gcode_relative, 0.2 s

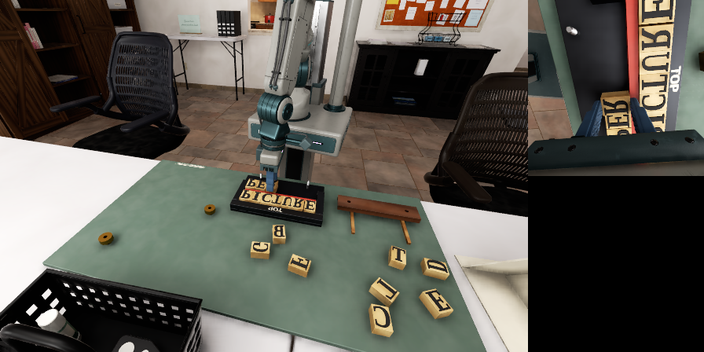R 396 65 58, 0 0 -100, 99 17 0, 41. Base. Camera 927 263 476, -75 -32 -57, -40 92 1

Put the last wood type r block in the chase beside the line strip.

G91 G1 X1.1 Y-0.5 Z-5.4 A0.0 B0.0 C0.0 S31.2
